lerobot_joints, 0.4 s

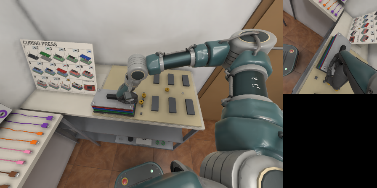R joints 98 46 -106 121 85 -60 15, 416 -59 106, -16 -28 -95, 45 83 -32, 3, tips 18 33 107, 18 58 108, 7 44 67, -10 42 60, -22 41 54. Torso joints 613. Base. Head -17 53. Camera 124 -25 575, 57 -17 -80, -29 -96 0
{"j1.pos": 97.6, "j2.pos": 45.6, "j3.pos": -106.0, "j4.pos": 121.3, "j5.pos": 84.6, "j6.pos": -60.4, "j7.pos": 15.3, "grip.pos": 3, "thumb_x.pos": 17.7, "thumb_y.pos": 33.0, "thumb_z.pos": 106.7, "index_x.pos": 18.3, "index_y.pos": 58.5, "index_z.pos": 107.7, "middle_x.pos": 6.8, "middle_y.pos": 44.0, "middle_z.pos": 66.9, "ring_x.pos": -9.9, "ring_y.pos": 41.6, "ring_z.pos": 59.6, "little_x.pos": -21.5, "little_y.pos": 40.9, "little_z.pos": 54.1, "t1.pos": 612.7, "forward.pos": 0.0, "left.pos": 0.0, "turn_left.pos": 0.0, "pan.pos": -17.1, "tilt.pos": 53.3}

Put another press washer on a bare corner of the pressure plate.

{"j1.pos": 97.1, "j2.pos": 44.7, "j3.pos": -106.5, "j4.pos": 122.5, "j5.pos": 82.3, "j6.pos": -60.4, "j7.pos": 18.0, "grip.pos": 0, "thumb_x.pos": 17.7, "thumb_y.pos": 36.5, "thumb_z.pos": 104.7, "index_x.pos": 19.4, "index_y.pos": 53.5, "index_z.pos": 105.8, "middle_x.pos": 6.8, "middle_y.pos": 44.0, "middle_z.pos": 65.0, "ring_x.pos": -9.9, "ring_y.pos": 42.1, "ring_z.pos": 57.7, "little_x.pos": -21.7, "little_y.pos": 40.8, "little_z.pos": 52.4, "t1.pos": 612.7, "forward.pos": 0.0, "left.pos": 0.0, "turn_left.pos": 0.0, "pan.pos": -17.0, "tilt.pos": 53.3}
